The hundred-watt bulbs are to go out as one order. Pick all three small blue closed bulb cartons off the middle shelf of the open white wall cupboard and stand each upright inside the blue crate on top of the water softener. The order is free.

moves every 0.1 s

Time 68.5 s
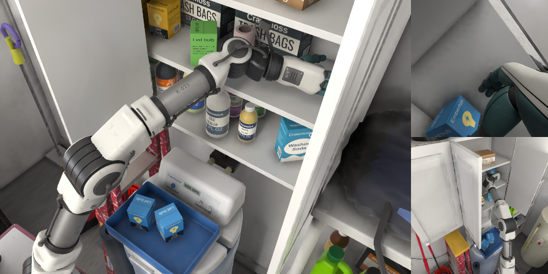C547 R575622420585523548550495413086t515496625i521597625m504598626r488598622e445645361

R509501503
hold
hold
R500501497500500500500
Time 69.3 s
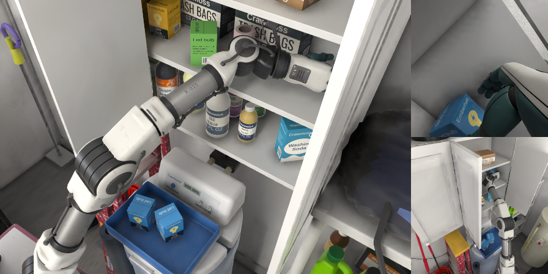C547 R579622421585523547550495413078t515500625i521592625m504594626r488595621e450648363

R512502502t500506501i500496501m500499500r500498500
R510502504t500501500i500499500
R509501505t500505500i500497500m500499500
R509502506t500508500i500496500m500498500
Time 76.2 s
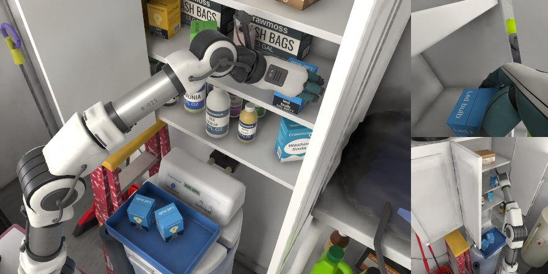C547 R550621410542562567585500447087t515496624i521598626m504598626r487598622e429636346

hold
R499500497
hold
hold
hold
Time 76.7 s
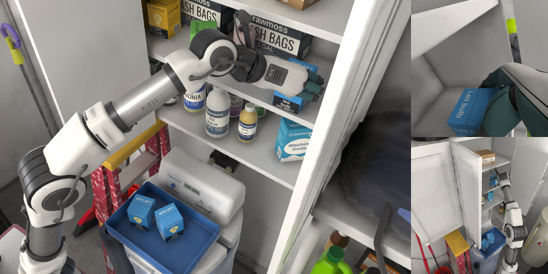C547 R550621410542562567585500447087t515496624i521598626m504598626r487598622e429636346

R502501497
hold
R501502497
hold
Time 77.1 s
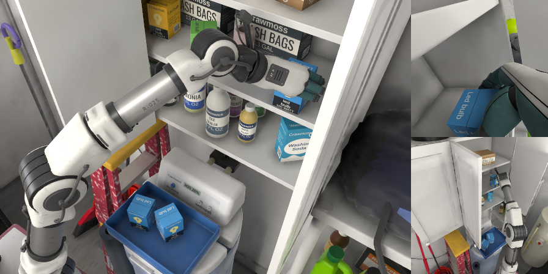C547 R550621410542562567585500447087t515496624i521598626m504598626r487598622e430636346

hold
Rt500505500i500496500m500496500r500495500
hold
Rm500496500r500495500
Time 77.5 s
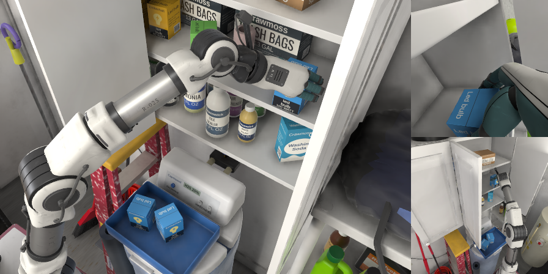C547 R550621410542562567585500447079t515500625i521594626m504594626r487594622e430636346

Rt500504500i500497500m500495500r500495500
Rt500504500i500497500m500495500r500495500
Rt500504500i500497500m500495500r500495500
Rt500504500i500497500m500495500r500495500
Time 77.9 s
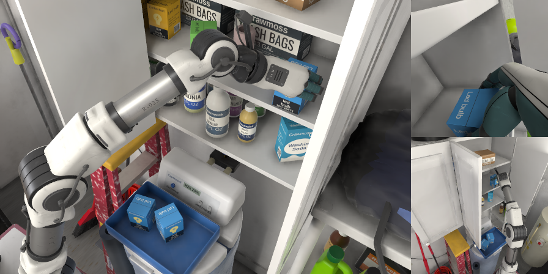C547 R550621410542562567585500447070t515505625i521591626m504588626r488588621e430636346

Rt500504500i500497500m500495500r500495500
Rt500504500i500497500m500495500r500495500
Rt499500500i500497500m500495500r500495500
Rt499499500i500497500m500500499r500501500
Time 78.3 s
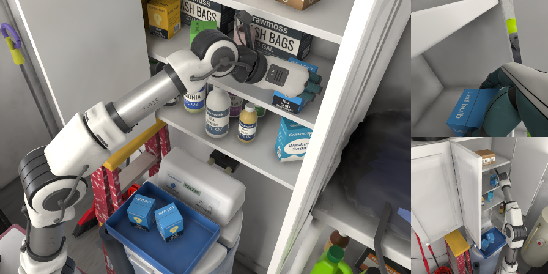C547 R550621410542562567585500447065t515505624i521587626m504584626r487583622e430636346

Ri500497500m500501500r500501500
Ri500496500
hold
Ri500496500
Rt500504500i500499500m500499500
Rt500509500i500498499m500497499r500499500
Rt501513500i500495499m500496499r500498500
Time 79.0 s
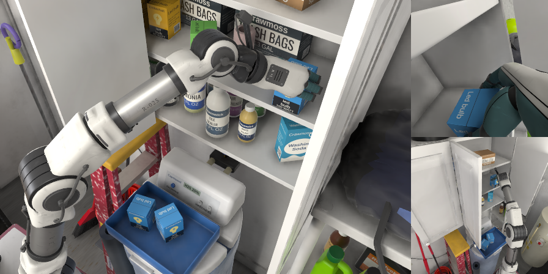C547 R550621410542562567585500447062t515507624i521584625m504584625r487584622e430636346

hold
Rt501512500i500492500m500495500
hold
Rr500498500
Rt500512499
R500500497
R500494496
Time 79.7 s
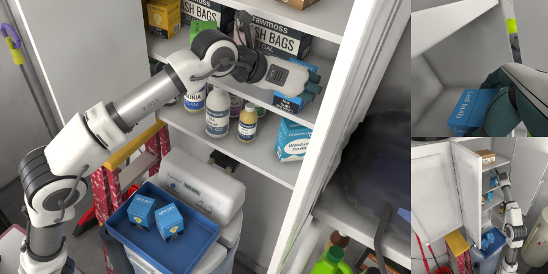C547 R550621410542562567585500447061t515507624i521583625m504583626r487583622e430636346

R498488494
R493488486500496500500
R487490477500492500500
R479493468500489500500
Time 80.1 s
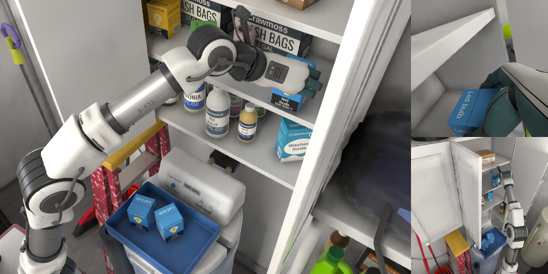C547 R547616405538562569587500452061t515507624i521583625m504583626r487583622e428636344

R474499465500486500500
R470506462500484500500
R468515463500482501500
R470527469500481501500
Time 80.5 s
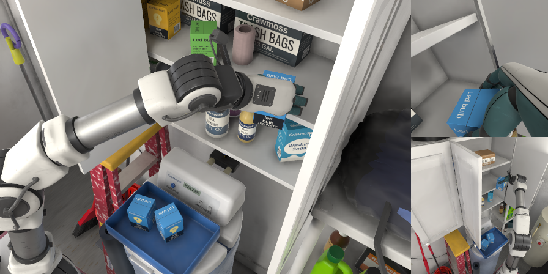C547 R534617391522562576596500473061t515507624i521583625m504583626r487583622e413632341

R475537477500481500500
R478543482500482500500
R478546486500483501500
R478548489500484501500
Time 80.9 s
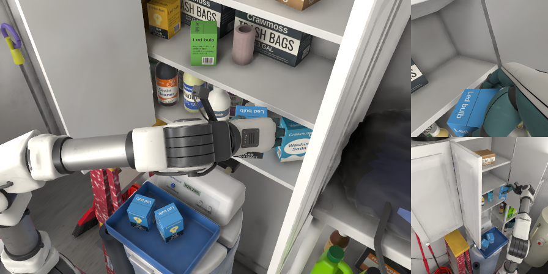C547 R523634384502561579600500498061t515507624i521583625m504583626r487583622e404631343

R479549490500485500500
R479549491500486500500e491500508
R479548492500487501500e493500508
R478549491499487501500
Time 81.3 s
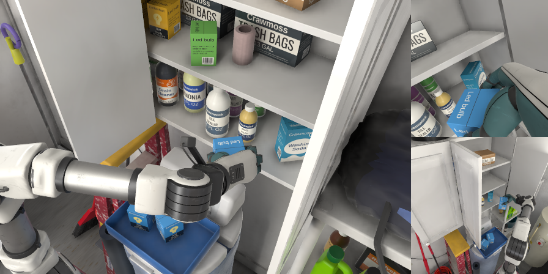C547 R513655381485561578598500519061t515507624i521583625m504583626r487583622e401631345

R478547492499488500500
R477546493500489500500
R476546493500489501500
R476546492499489501500
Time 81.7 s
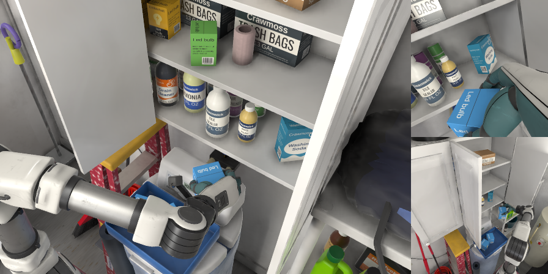C547 R502675378472561574594500535061t515507624i521583625m504583626r487583622e400631345

R476545493499489500500
R475545493500490500500
R475545493500490501500
R474546493500491501500
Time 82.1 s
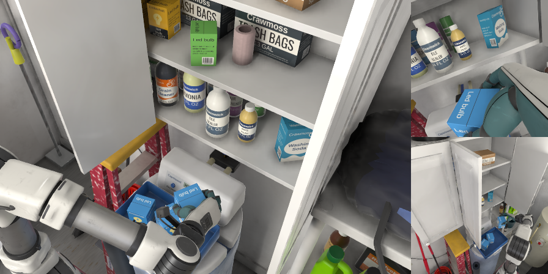C547 R490695376461561569587500549061t515507624i521583625m504583626r487583622e403631342

R476545494499491500500
R477543494499492500500
R480540494500493500500
R484537495500495500500
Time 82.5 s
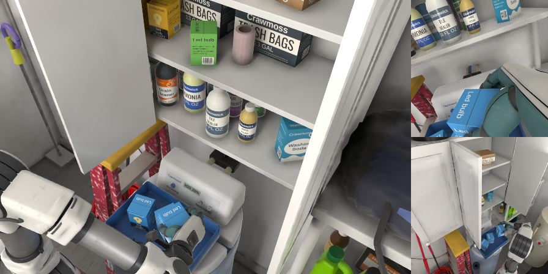C547 R480713374454561564581500558061t515507624i521583625m504583626r487583622e407632339

R489533496500496500500
R494528497
R498524498
R501514498499500500500
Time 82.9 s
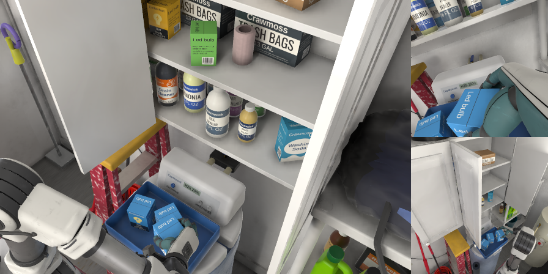C547 R476725373452561563579500561061t515507624i521583625m504583626r487583622e414633334

R501506498
hold
hold
hold
hold
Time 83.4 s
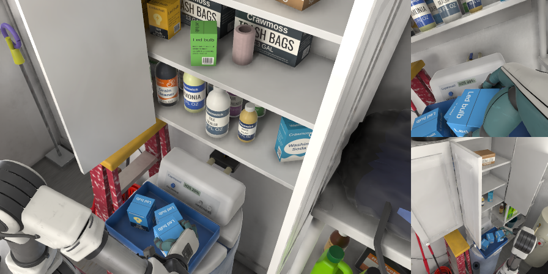C547 R477727373452562562579500561061t515507624i521583625m504583626r487583622e415633334

R501500499
R501499500t499512500i499493500
hold
hold
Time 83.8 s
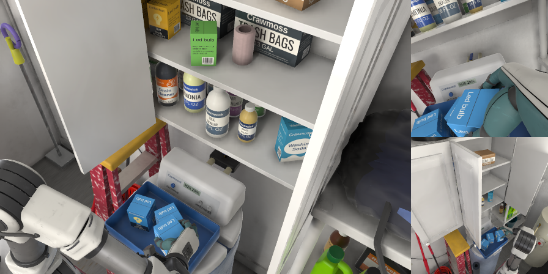C547 R477726373452562562579500561061t514507624i521583626m504583626r487583622e415633334

hold
R501510498
R501519498e510502491
R501524498
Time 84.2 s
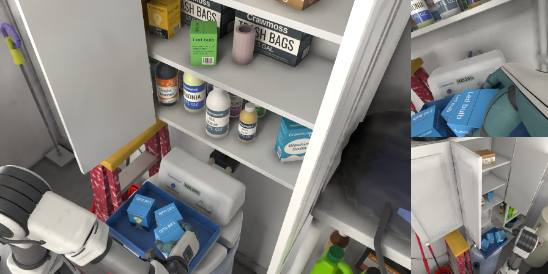C547 R477732373452561562579500561061t514507624i521583626m504583626r487583622e418634332

R501524497
R501523499
R500520499
R500516498
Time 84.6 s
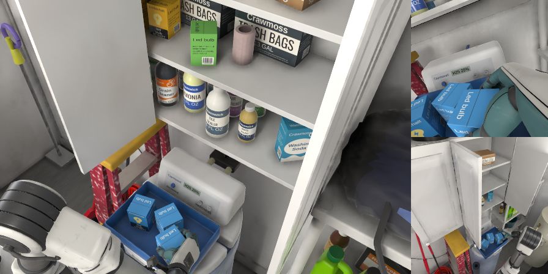C547 R477741373451561562579500561061t514507624i521583626m504583626r487583622e425636326

R500514498
R501511498
R501508498
hold
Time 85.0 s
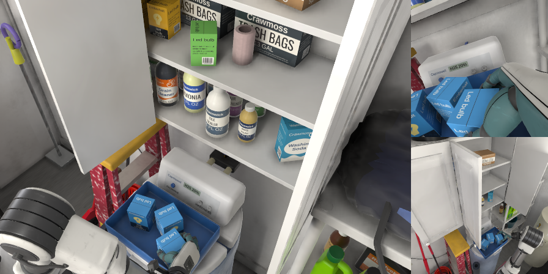C547 R477744373452561562579500561061t515507625i521583626m504583626r487583622e429638323

hold
Rt500509500i500495500m500497500
Rt500503500i500498500m500499500r500499500
Rt500499500i500501500m500501500r500501500
R500502499t500497500i500503500m500503500r500504500
Rt500495500i500505500m500505500r500506500
Rt500493500i500509500m500509500r500509500
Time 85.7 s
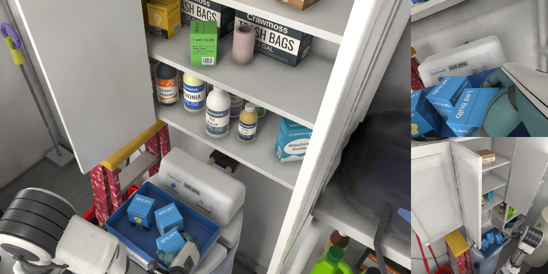C547 R477745373452562562579500561067t515504625i521586626m504586626r487587622e429638323

Rt500497500i500507500
hold
Rm500501500
hold
hold
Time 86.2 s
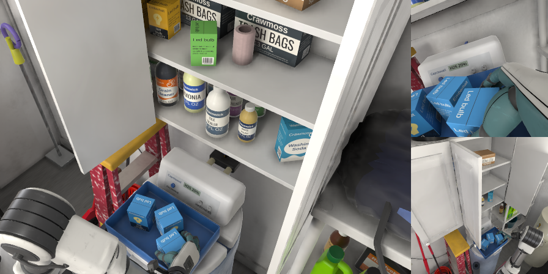C547 R477745373452562562579500561077t515501625i521593626m504593626r487593622e429638323

R501494497t500495500i500506500m500505500r500506500
R502486496
R503478498r500504500
R504472501
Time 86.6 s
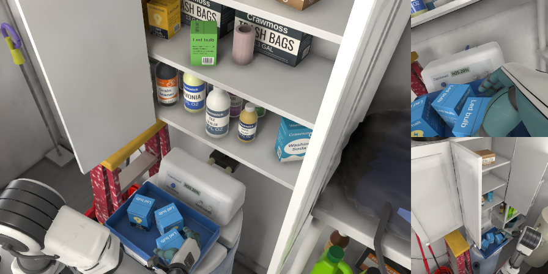C547 R478738373452562562579500561088t515496624i521599626m504598626r487599622e424636326

R506465504
R509458508500501500500
R511453511500502499500
R513450513500503499500
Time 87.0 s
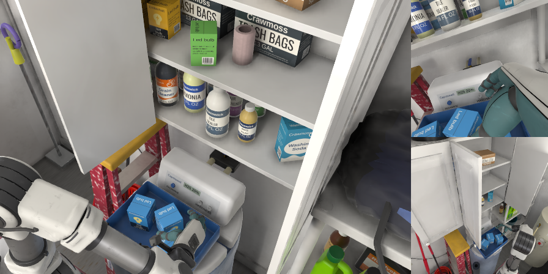C547 R481719377454563562580500560088t515495624i521599626m504598626r487599622e413632336

R515449514500505500500
R516450515500505500500
R516450514500505500500
R516451512501505500500
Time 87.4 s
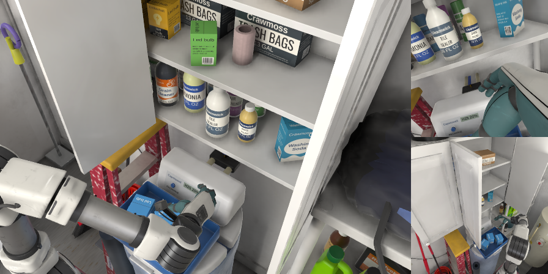C547 R488696384458564565584501554088t515495624i521599626m504598626r487599622e402631343

R516449511501504500500
R516450509501504500500
R516449508501504501500e493500509
R516448508501504501500
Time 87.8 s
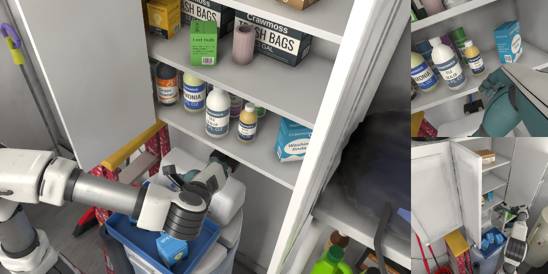C547 R495674389462563567587501549088t515495624i521599626m504598626r487599622e399631346

R516450509502504500500
R516449511502505500500
R516451513502506501500
R515451516503506501500
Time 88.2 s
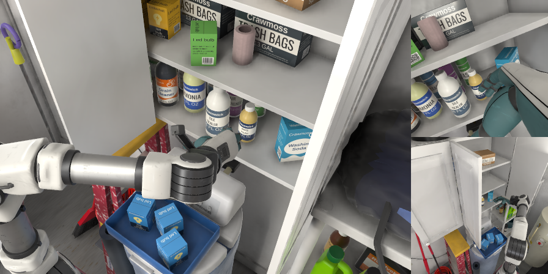C547 R502652395466562571591501542088t515495624i521599626m504598626r487599622e401631345

R511453521504508501500
R505456526504511501500
R499458532506513501500
R495462535507514501500
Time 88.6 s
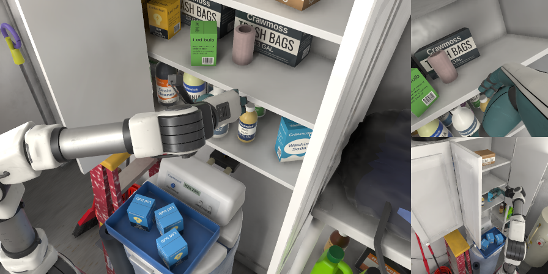C547 R503633408477556580596500527088t515496624i521599626m504598626r487599622e399631347

R494470536507514501500e480501517
R494476538507513501500e480502518
R495484535507512501500
R494489532506510501500
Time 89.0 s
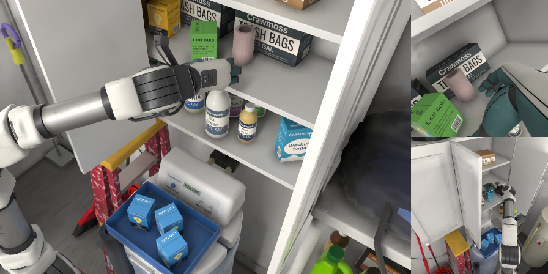C547 R501622425492548587600500509088t515496624i521599626m504598626r487599622e392632352

R494494528505508500500
R494497522504507500500
R497500511
hold
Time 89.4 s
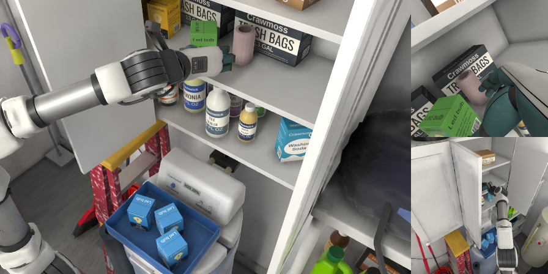C547 R499621434499544590600500501088t515496624i521599626m504598626r487599622e388633355

R501501497
R500501497
hold
Re500500499
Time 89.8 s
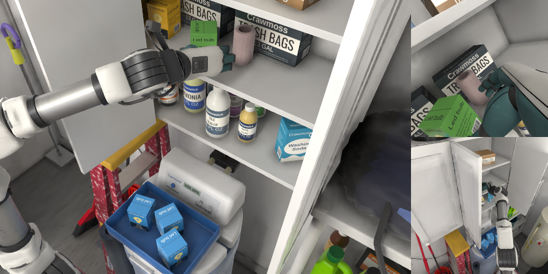C547 R499621434499544590600500501088t515496624i521599626m504598626r487599622e388633355

Re502499493
Re503499490
Re503499490
Re503499491
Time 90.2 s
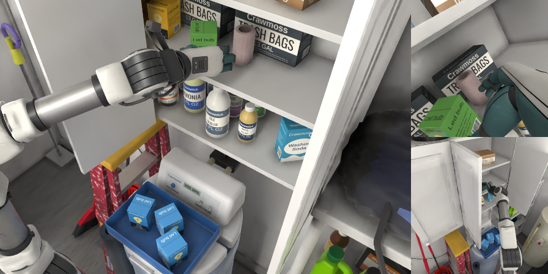C547 R499621434499544590600500501088t515496624i521599626m504598626r487599622e389632351

Re504499492
Re504499492
Re504499492
hold
